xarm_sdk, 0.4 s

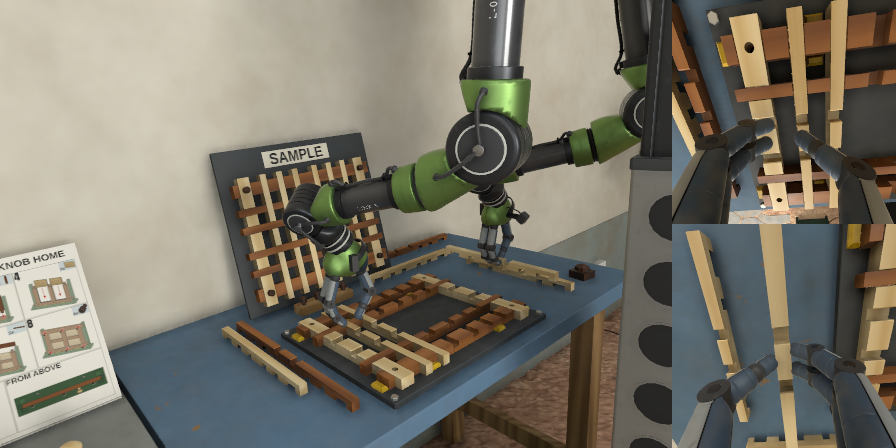R 301 -207 78, 1 -1 -100, 12 99 -1, 11, tips 0 -14 144, 12 13 146, -12 13 146. L 383 240 75, -1 2 -100, -33 -94 -2, 22, tips 0 20 145, 12 -19 146, -12 -19 147. Base. Camera -251 863 494, 70 -67 -25, -70 -70 -8
right.set_servo_cartesian([300.8, -207.0, 78.5, -179.6, 0.4, 173.0])
right.set_gripper_position(72)
right.move_thumb(0.0, -14.5, 144.1)
right.move_index(11.5, 13.4, 146.0)
right.move_middle(-11.5, 13.2, 145.9)
left.set_servo_cartesian([382.7, 239.8, 75.0, -178.9, 0.7, -19.4])
left.set_gripper_position(149)
left.move_thumb(0.0, 20.2, 145.2)
left.move_index(11.5, -18.7, 146.1)
left.move_middle(-11.5, -19.3, 147.0)
base.move(0.0, 0.0, 0.0)

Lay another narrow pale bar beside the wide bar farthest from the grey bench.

right.set_servo_cartesian([312.8, -85.4, 77.5, -180.2, 0.1, 172.9])
right.set_gripper_position(0)
right.move_thumb(0.0, -1.4, 139.0)
right.move_index(11.5, 2.8, 141.5)
right.move_middle(-11.5, 1.7, 141.3)
left.set_servo_cartesian([422.6, 272.3, 78.0, -179.0, 0.8, -41.1])
left.set_gripper_position(159)
left.move_thumb(0.0, 20.4, 145.2)
left.move_index(11.5, -19.7, 146.3)
left.move_middle(-11.5, -19.8, 147.0)
base.move(0.1, 0.2, 0.0)
